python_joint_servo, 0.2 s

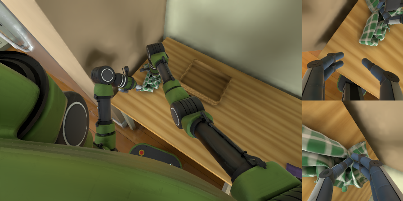R joints -40 43 48 0 -99 2, 614 221 801, 43 34 -84, 66 52 54, 0, tips 0 -8 146, 12 5 148, -12 6 147. L joints 21 -13 136 45 -104 100, 406 259 867, 27 4 -96, 30 -95 5, 43, tips 0 31 145, 12 -29 147, -12 -29 146. Torso joints 560. Base. Head 21 65. Camera 90 24 1543, 39 15 -91, 36 -93 0
right.servo_j([-0.695, 0.757, 0.843, 0.003, -1.720, 0.028])
right.gripper.move(0.000)
right.move_thumb(0.000, -0.008, 0.146)
right.move_index(0.012, 0.005, 0.148)
right.move_middle(-0.012, 0.006, 0.147)
left.servo_j([0.374, -0.233, 2.367, 0.787, -1.814, 1.738])
left.gripper.move(0.043)
left.move_thumb(0.000, 0.031, 0.145)
left.move_index(0.012, -0.029, 0.147)
left.move_middle(-0.012, -0.029, 0.146)
torso.move(0.560)
base.move(0.000, 0.000, 0.000)
head.move(0.364, 1.137)

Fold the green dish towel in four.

right.servo_j([-0.696, 0.746, 0.860, 0.003, -1.727, 0.029])
right.move_thumb(0.000, -0.002, 0.145)
right.move_index(0.012, -0.001, 0.146)
right.move_middle(-0.012, 0.000, 0.146)
